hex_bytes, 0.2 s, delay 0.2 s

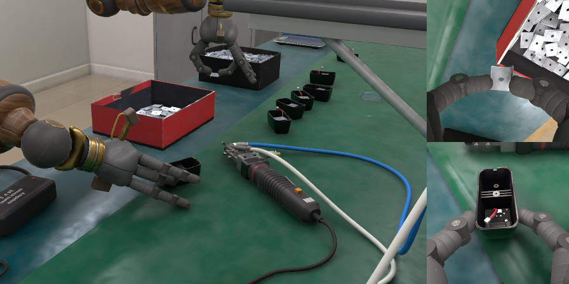R -78 418 831, 75 44 49, 55 0 -84, 35, tips 0 -28 145, 23 86 141, 0 25 146, -23 87 141. L 15 331 1202, -3 100 3, -100 -4 5, 14, tips 0 20 129, 23 -91 138, 0 -12 131, -23 -91 139. Camera 447, 1 39 92, 100 -3 0

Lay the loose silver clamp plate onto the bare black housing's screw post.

7EE8107E57EF800808D7180080C7FF8007E680F8007EF7F68007E8806A6E86B8128147FE705FFC800800800800800800800800800800800800
